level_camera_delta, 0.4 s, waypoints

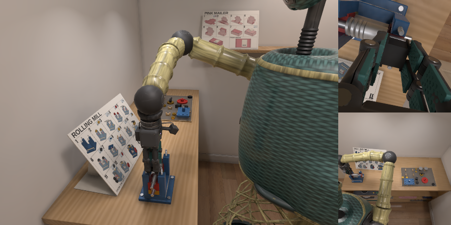R -60 445 525, 0 100 0, -14 0 -99, 31. Base. Camera 624, -1 44 90, 100 1 0

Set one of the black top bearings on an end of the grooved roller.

R500522499500500500489
